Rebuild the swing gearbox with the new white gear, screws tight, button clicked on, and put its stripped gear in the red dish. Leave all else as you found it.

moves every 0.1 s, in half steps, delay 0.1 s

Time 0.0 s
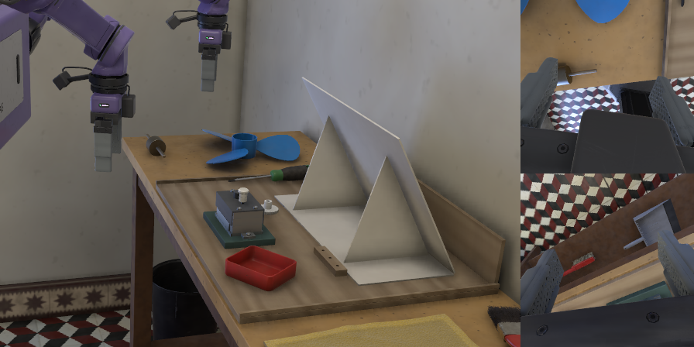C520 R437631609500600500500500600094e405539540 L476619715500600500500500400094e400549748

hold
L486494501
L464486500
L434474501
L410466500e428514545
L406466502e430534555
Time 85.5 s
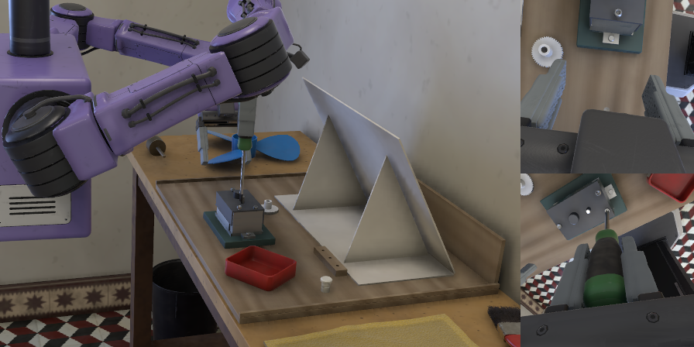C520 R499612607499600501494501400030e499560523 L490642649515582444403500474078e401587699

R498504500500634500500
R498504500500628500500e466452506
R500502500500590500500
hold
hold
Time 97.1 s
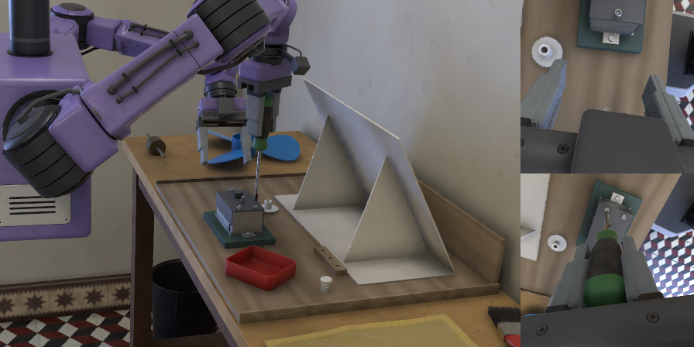C520 R506613610500600501429500430030e490548528 L490642649515582444403500474078e401587699

R498498500500642500500e452458522
R498498500498640500500
R498498500500640500500
R500500502500640500500
R500500502500642500500e446476531
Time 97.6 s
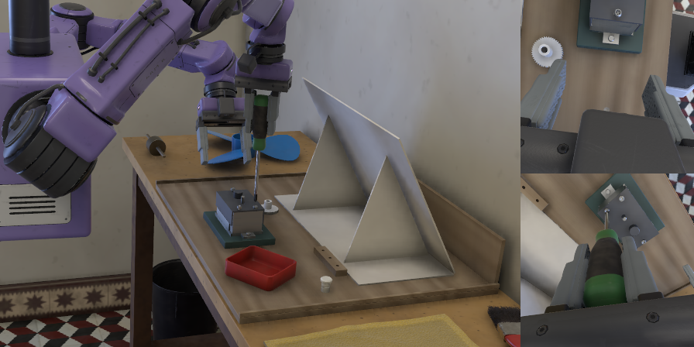C520 R505612610500600500404500528030e479539532 L490642649515582444403500474078e401587699

R500502502500640500500
R500500500500640500500e466490521
R500502500500640500500e483496512
R500500500500640500500e499500504
R500502500500640500500e504502501
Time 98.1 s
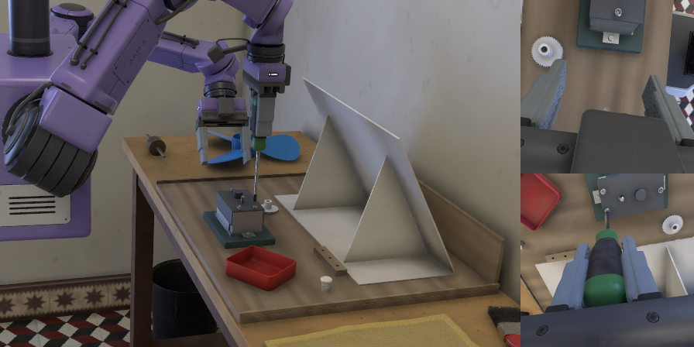C520 R505613610500600500489500599030e469536538 L490642649515582444403500474078e401587699

R500502500500642500500e504502501
R500502500500642500500e501502502
R502500500500634500500
R502500500500594500500e485496511
hold
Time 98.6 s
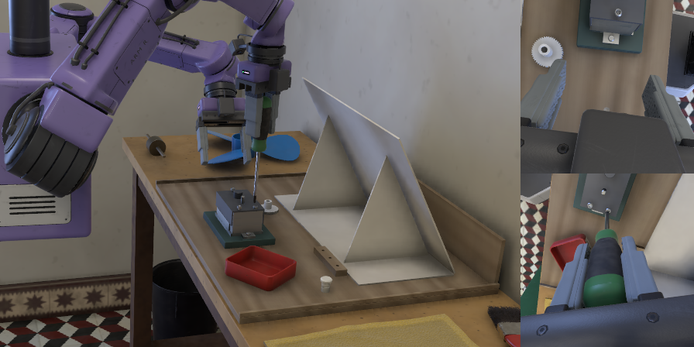C520 R506613610500600499575501567030e469536539 L490642649515582444403500474078e401587699

hold
R500500500500502500500
hold
hold
R499502498499500498500
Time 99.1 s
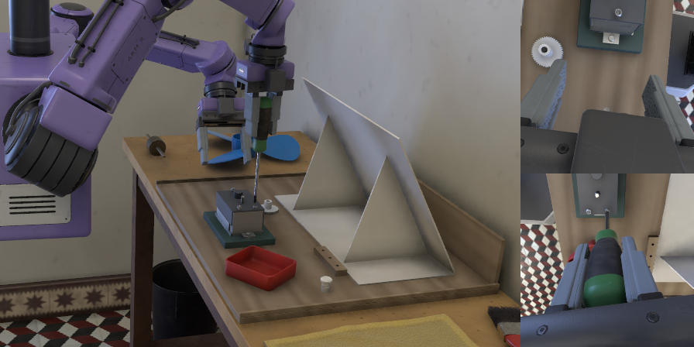C520 R506613610500600499587501549030e468535540 L490642649515582444403500474078e401587699

hold
R501504496497500497500
hold
R500510498
R500516500500492500500
